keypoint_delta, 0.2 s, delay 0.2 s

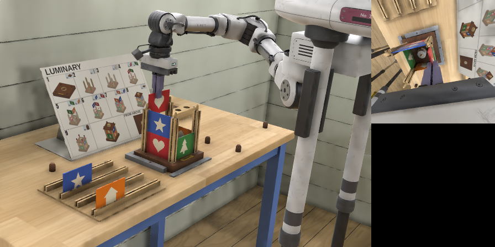R -56 462 1572, -1 100 -1, -79 0 61, 2. Base. Camera 1509, 2 33 94, 100 -7 0

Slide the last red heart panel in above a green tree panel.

R500543499497500502504500497 B500500500
